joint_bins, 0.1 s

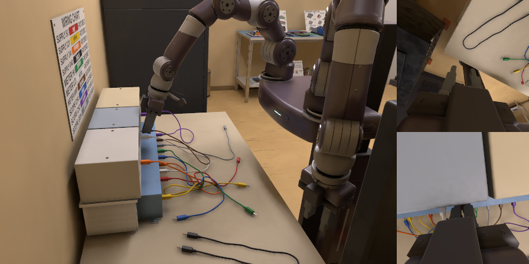R joints -14 34 33 75 -11 20 23, 558 -81 954, 31 0 -95, 1 -100 0, 11. L joints 61 20 34 104 -1 34 -37, 199 446 956, -10 -18 -98, 41 -90 12, 32. Torso joints 773. Base. Camera 551 933 1415, -15 -89 -43, -99 16 1

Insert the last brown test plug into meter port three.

128 130 127 126 129 130 127 0 128 128 128 128 128 128 128 86 128 128 128 128
